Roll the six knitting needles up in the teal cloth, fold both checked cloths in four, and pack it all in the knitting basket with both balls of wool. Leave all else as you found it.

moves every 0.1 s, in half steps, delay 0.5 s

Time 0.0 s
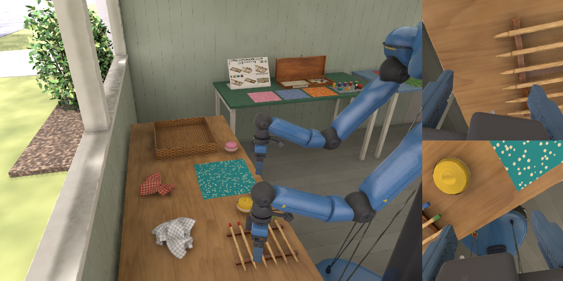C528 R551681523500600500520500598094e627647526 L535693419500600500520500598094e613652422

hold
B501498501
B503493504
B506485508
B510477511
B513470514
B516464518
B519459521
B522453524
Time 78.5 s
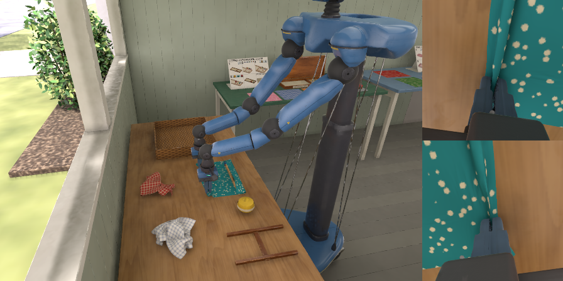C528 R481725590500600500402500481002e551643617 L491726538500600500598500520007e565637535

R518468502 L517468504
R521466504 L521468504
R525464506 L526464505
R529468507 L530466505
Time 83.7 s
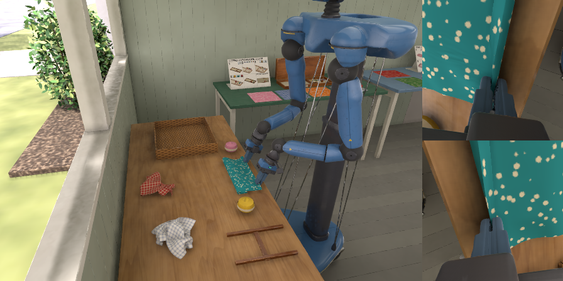C528 R545724603459591491411458482002e630658659 L556724550459591491589542517007e652660523

hold
hold
hold
hold
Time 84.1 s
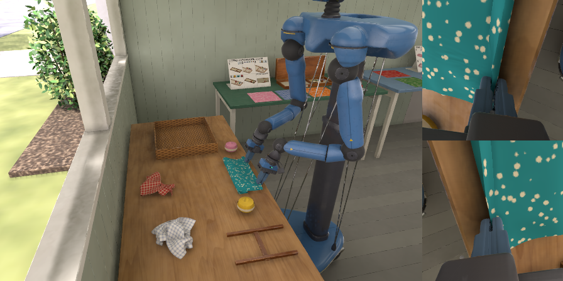C528 R546724603458591491411457483006e630657660 L557724551459591491589542517007e652660522

hold
R502494501501500498500 L502494501501500498500
R504486500500500496500 L503486502500500496500
R504480500502500494500 L506480502502500494500
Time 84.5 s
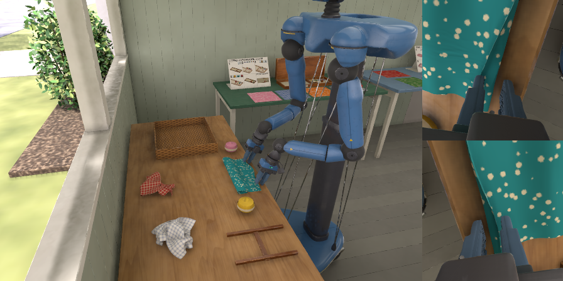C528 R546724603459591491411458483022e630657660 L557724551459591491589542517022e652660522

R506478502503500492503 L506476502502500494503
R506476499501500491500 L506476502501500491500
R504476498501500491518 L502476504502500489518
R494476494503500488500 L492476505503500488500
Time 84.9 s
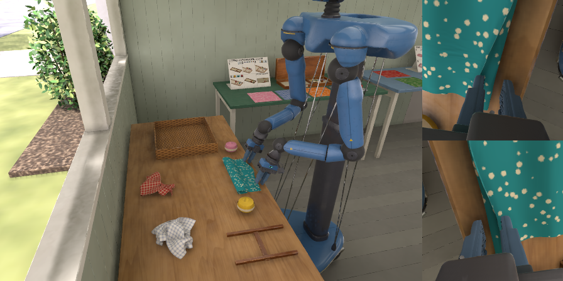C528 R547723603459591491411458482022e630657660 L557723551460591491589541518022e652660522

R483476489504500486517 L481476504503500485524
R472476484505500482500 L465476506504500483500
R461476480504500479518 L455478507505500482518
R455482478503500481500 L451482506503500481500
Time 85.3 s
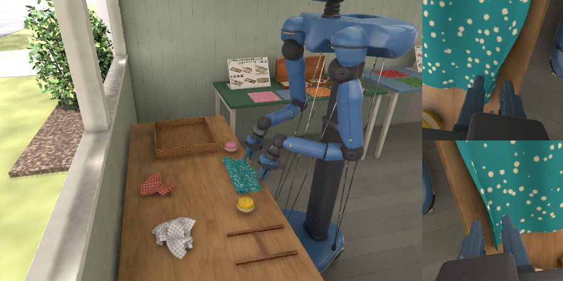C528 R548718603465593492408464482032e630658659 L558718551465593492592536518025e652660523

R454488480505500482500 L450488504503500481500
R453498481504500483500 L450496504504500483500
R451506483503500485500 L450506501503500485500
R449514484504500486500 L447514497503500485500
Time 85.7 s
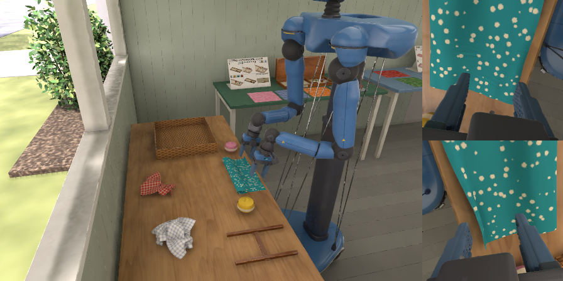C528 R544713600476597495405476481063e623661652 L553713552476597495595524519063e644662528

R449518484503500488500 L447518497503498488500
R457516486502500489500 L456516498502498489500
R468512491502500494500 L468512498502500494500
L484506499
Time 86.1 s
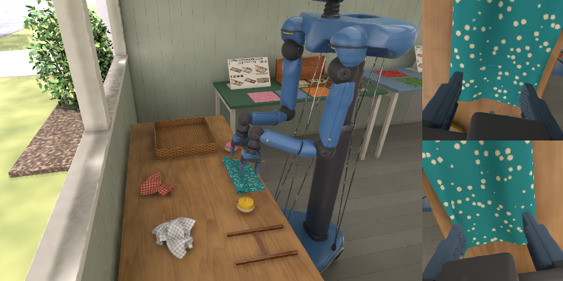C528 R533711596490599498402490480072e608663640 L541711553490599498598510519072e626663534

R498500499500500500500 L497500501500500500500
hold
hold
R500506500500500500497 L500508500500500500497
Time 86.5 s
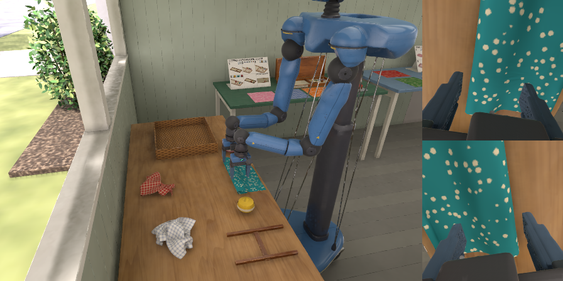C528 R522715592499600500402499480072e594662632 L531715552499600500598501520072e611662537

R500516500500500500496 L498518499500500500496
R500524500 L500524500
R500528500 L503528499
R500530500 L503530499
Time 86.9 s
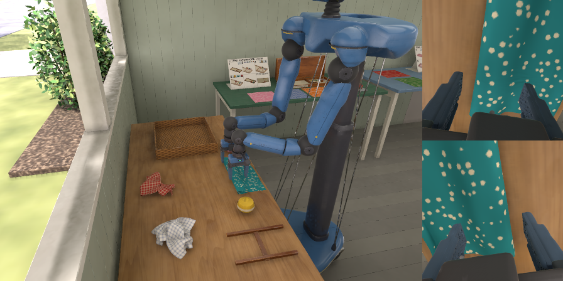C528 R522715592500600500402500480072e591662631 L530715553500600500598500520072e608661537

R500528500500500500497 L502528501500500500497
R500522500 L500520500
R500514500 L500514500
R500506500
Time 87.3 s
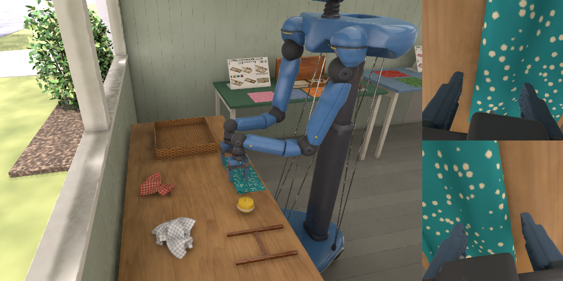C528 R521720592500600500402500480068e591662631 L530720552500600500598500520068e608661537

hold
R500500500500500500497 L500498500500500500497
L500500500
R500498500500500500497 L500500500500500500497
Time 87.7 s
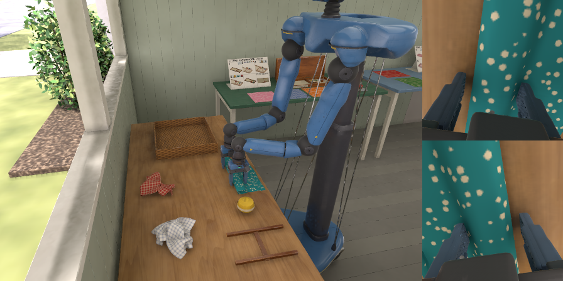C528 R521725592500600500402500480065e591662631 L530725552500600500598500520065e608661537

hold
R502500501500500500497 L500500500500500500497
hold
R500500500500500500497 L500498500500500500497
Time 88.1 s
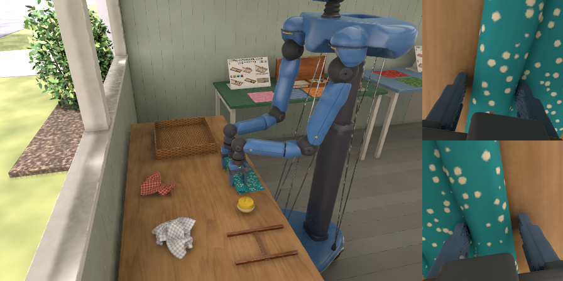C528 R521726592500600500402500480062e591662630 L530726552500600500598500520062e608661537

hold
R500500500500500500497 L500500500500500500497
hold
R500500500499500502497 L500500500500500500497
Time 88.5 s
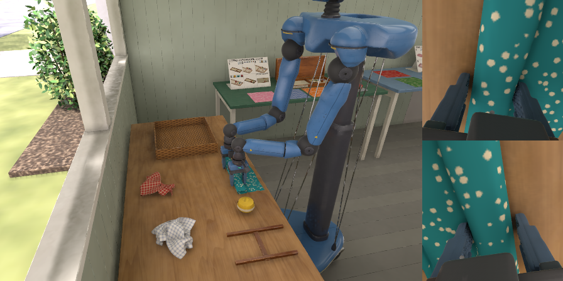C528 R522726592500600500402500480056e591662631 L530726552500600500598500520056e608661537

hold
R500498500500500500497 L500498500500500500497
hold
R500500500500500500497 L500500500500500500497
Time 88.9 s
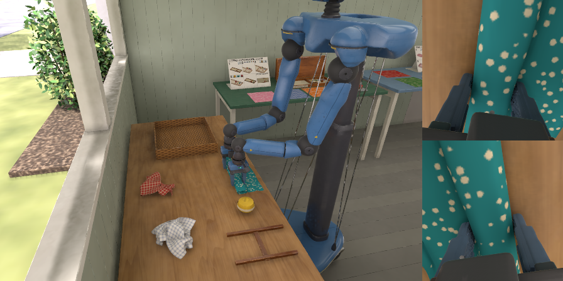C528 R521726592500600500402500480050e591662631 L530726552500600500598500520050e608661537

hold
R501500498500500500497 L500500500500500500497
hold
R500500500500500500497 L500500500500500500497
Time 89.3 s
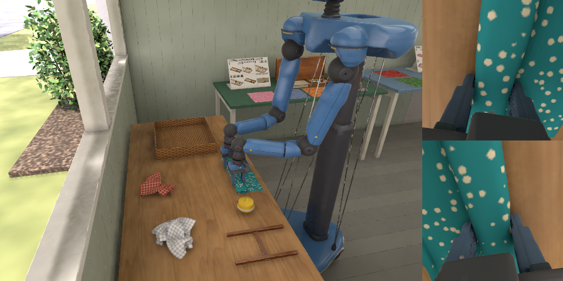C528 R521726592500600500402500480044e591662631 L530726552500600500598500520044e608661537

hold
R500500500500500500497 L502500501500500500497
hold
L500500500
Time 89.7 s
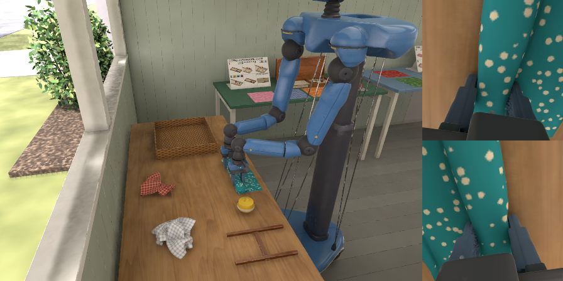C528 R521726592500600500402500480039e591662631 L530726552500600500598500520038e608661537

hold
hold
hold
hold
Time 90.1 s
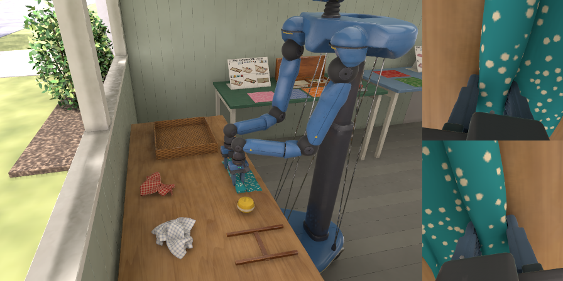C528 R522726592500600500402500480034e591662631 L530726552500600500598500520034e608661537

hold
hold
hold
hold
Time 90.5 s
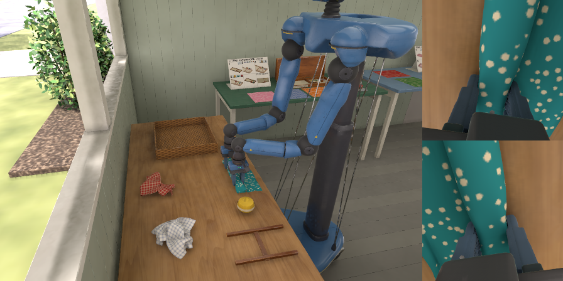C528 R522726592500600500402500480034e591662631 L530726552500600500598500520034e608661537

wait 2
R500496500501500498497 L500496500501500498497
R500490500502500494500 L500490500502500494500
R497486501502500489500 L500486500502500489500
R497484501503500488497 L498484499503500488497
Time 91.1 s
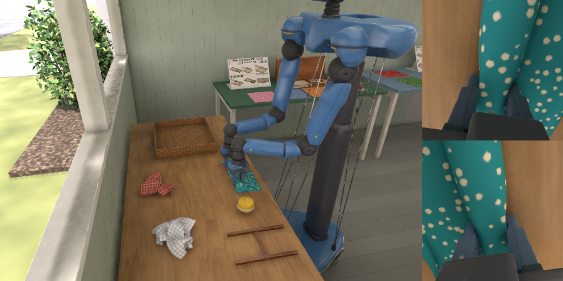C528 R522726592500600500402500480034e591662631 L530726552500600500598500520034e608661537

R498486499503500488500 L498486499503502488500
R498488499503500485497 L500486500503502485497
R500488500505500482500 L502488501503500481500
R500490500504500479497 L500492500504500479500
R500494500504502476500 L500494500505500477500
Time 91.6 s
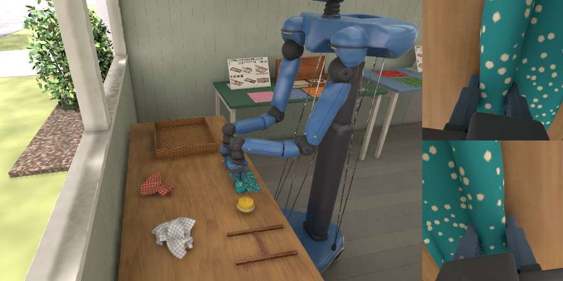C528 R522724592504600501402505480033e589662629 L530724552505600501598495520032e606660537

R500494500506502473500 L502494501506500473497
R500492500507500471500 L502492501507500471500
R502490501508500469500 L502490501508500469500
R502492501508502469500 L502490501508502469500
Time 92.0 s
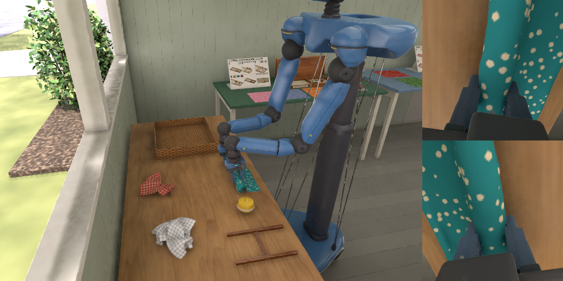C528 R521721592516599504403517480032e583660627 L530721552517599504597483520032e599658538

R502492501507502471500 L502492501507502471500
R500492500506500473500 L502492501506500473500
R501492498505500477500 L503492499505500477500
R500494500504500483500 L500494500504500483500
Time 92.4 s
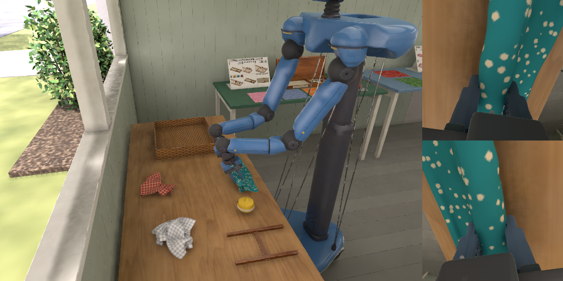C528 R522720592536593508409537481032e572655622 L530720552536593508591463519032e587653538

R502496501503500488500 L502494501503500488500
R502496501502502494497
hold
R500500500 L502500501500502500500
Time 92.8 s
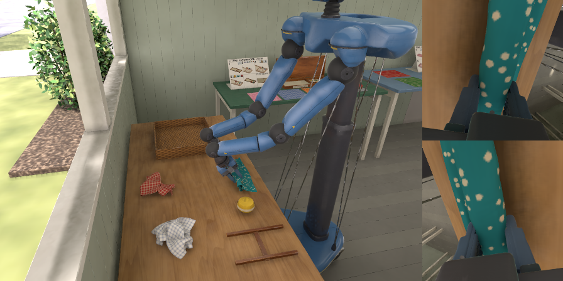C528 R522718592556582512420557483032e559648617 L530718553556582513580442516032e572644538

hold
L500498500
hold
hold
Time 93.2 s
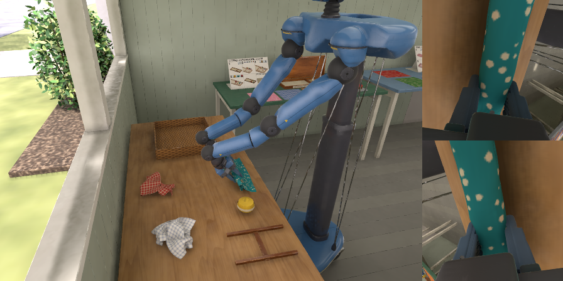C528 R522717592564576514426566485032e552642614 L530717553564575515574434515032e564636538

hold
hold
hold
hold
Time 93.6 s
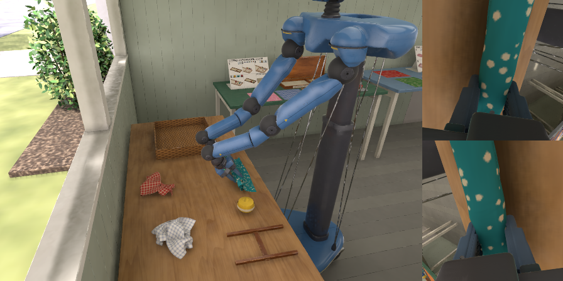C528 R522717592564576514426566485032e552642614 L530717553564575514574434515032e563635539

hold
hold
hold
hold
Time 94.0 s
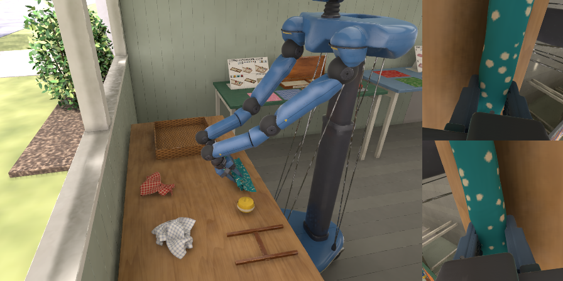C528 R522717592564576514426565485032e552642614 L530717553564575514574434515032e563635539

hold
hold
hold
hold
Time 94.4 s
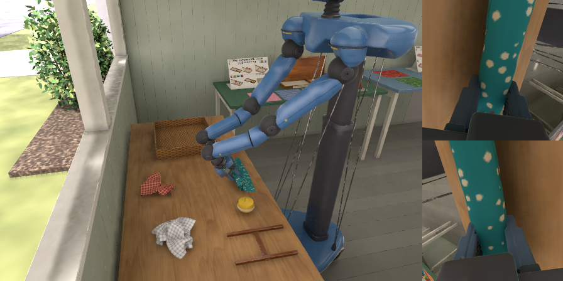C528 R522717592564576514426565485032e552642614 L530717553564575514574434515032e563635539

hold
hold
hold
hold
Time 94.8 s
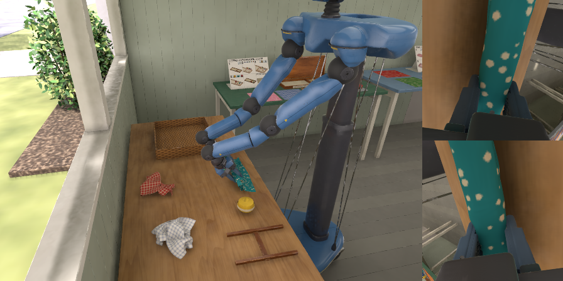C528 R522717592564576514426565485032e552642614 L530717553564575514574434515032e563635539

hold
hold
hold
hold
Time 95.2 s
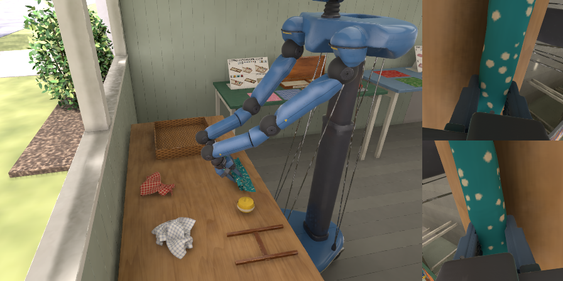C528 R522717592564576514426565485032e552642614 L530717553564575514574434515032e563635539

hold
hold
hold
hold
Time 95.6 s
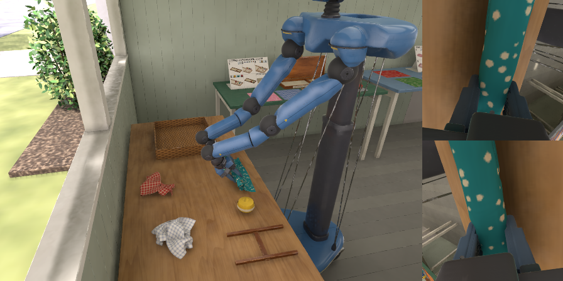C528 R522717592564576514426565485032e552642614 L530717553564575514574434515032e563635539

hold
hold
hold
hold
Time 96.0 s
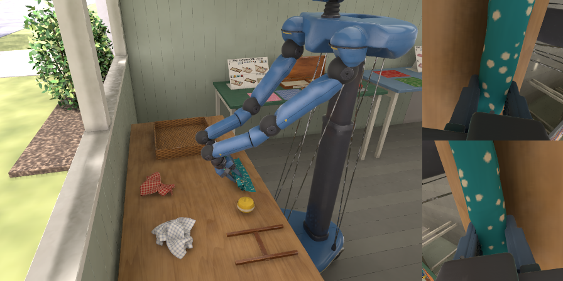C528 R522717592564576514426565485032e552642614 L530717553564575514574434515032e563635539

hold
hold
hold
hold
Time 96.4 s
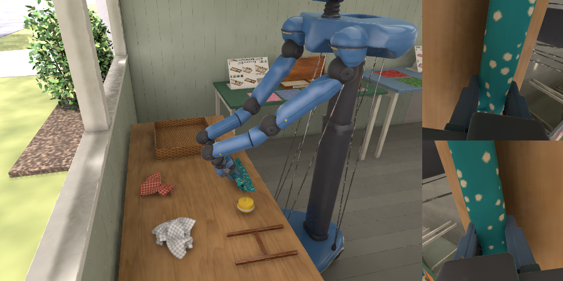C528 R522717592564576514426565485032e552642614 L530717553564575514574434515032e563635539

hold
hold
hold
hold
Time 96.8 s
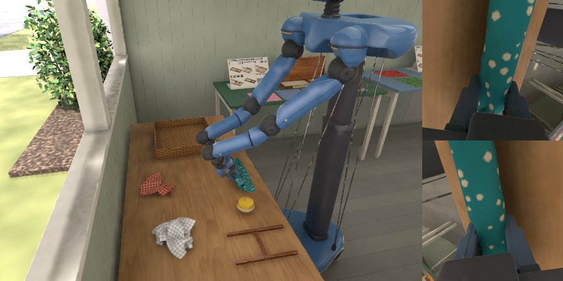C528 R522717592564576514426565485032e552642614 L530717553564575514574434515032e563635539

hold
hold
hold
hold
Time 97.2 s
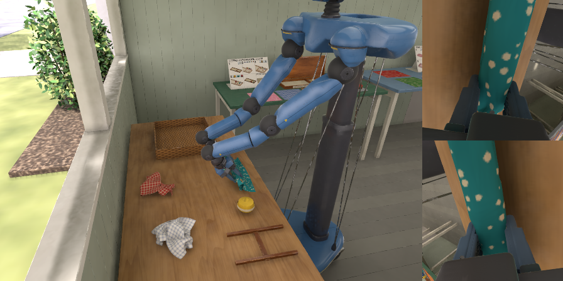C528 R522717592564576514426565485032e552642614 L530717553564575514574434515032e563635539

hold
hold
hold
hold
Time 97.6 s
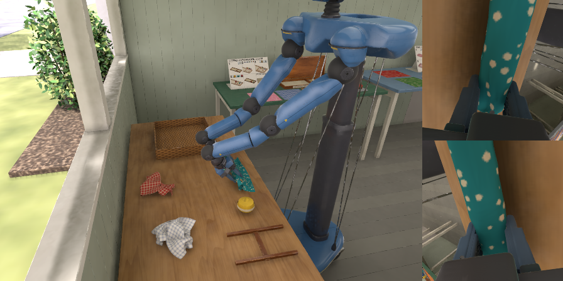C528 R522717592564576514426565485032e552642614 L530717553564575514574434515032e563635539

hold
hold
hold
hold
